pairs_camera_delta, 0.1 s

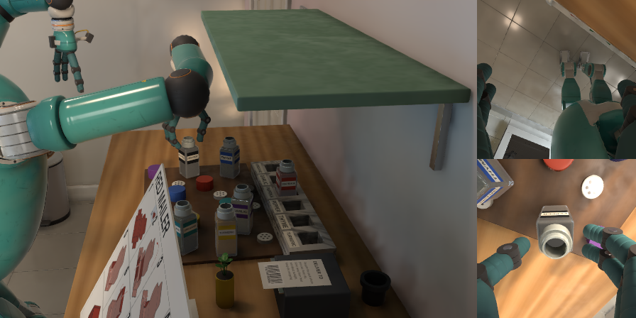R -133 -52 1395, -1 92 39, -81 22 -54, 55, tips 0 -37 146, 12 35 147, -12 35 147. L -480 -221 1515, 0 92 40, 60 32 -73, 126, tips 0 75 145, 12 -74 147, -12 -74 147. Base. Camera 617, 0 -92 -40

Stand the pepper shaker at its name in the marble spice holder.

R: position x=+1 y=+22 z=+8 rotation rx=+0.0 ry=+0.3 rz=+0.2 grip=+1 thumb thumb_x=+0 thumb_y=+0 thumb_z=+0 index index_x=+0 index_y=+0 index_z=+0 middle middle_x=+0 middle_y=+0 middle_z=+0 | L: position x=+0 y=+0 z=+0
